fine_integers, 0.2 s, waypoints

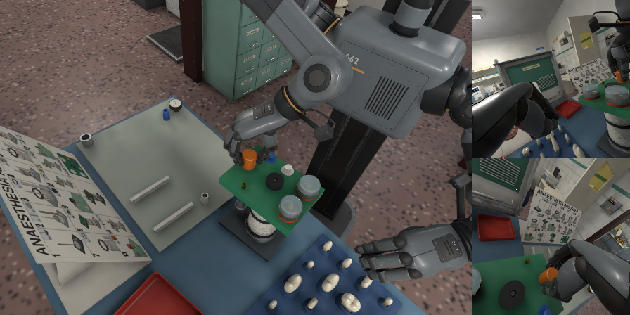R 502 -97 241, -1 1 -100, 63 -78 -1, 24, tips 18 26 124, 25 65 125, 6 68 124, -13 42 57. L 530 179 235, 23 -53 -82, -84 31 -44, 0, tips 15 -38 123, 24 -49 124, 6 -50 124, -13 -51 121. Base. Camera 849 101 723, -53 -35 -77, -62 78 7
50232,-9701,24118,-29496,-10381,6,2353,1788,2630,12353,2514,6505,12499,560,6761,12445,-1348,4198,5666,53005,17857,23464,15412,-24733,9075,0,1539,-3830,12263,2363,-4889,12433,560,-5007,12401,-1296,-5148,12104,0,0,0

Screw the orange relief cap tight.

50076,-9827,24118,-31035,-4876,125,2386,1733,2563,12354,2514,6648,12496,560,6909,12445,-1342,4244,5690,52948,17747,23514,15372,-24766,9102,0,1584,-4116,12241,2362,-5082,12430,560,-4992,12333,-1347,-5212,12105,-5,1,9
